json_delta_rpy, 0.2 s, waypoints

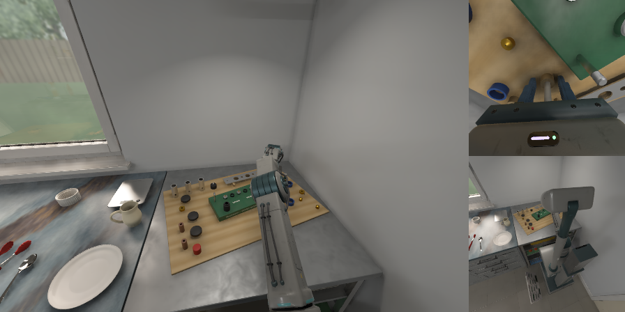R 775 -172 928, 18 -6 -98, 33 95 0, 44. Base. Camera 13 137 1539, 87 -13 -48, -14 -99 0

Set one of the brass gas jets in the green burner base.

{"arm": {"position": {"x": 0.1, "y": 0.1, "z": -0.2}, "grip": 0.04}}
